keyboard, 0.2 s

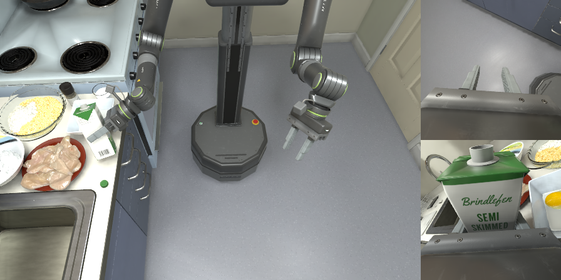R -400 750 512, -82 32 -47, -27 51 82, 67. L 243 674 401, -30 85 -43, -50 24 83, 44. Camera 869, 0 84 55, 100 0 0

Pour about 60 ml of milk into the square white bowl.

R> d1 f1 w3 k6 e1 l3 x4
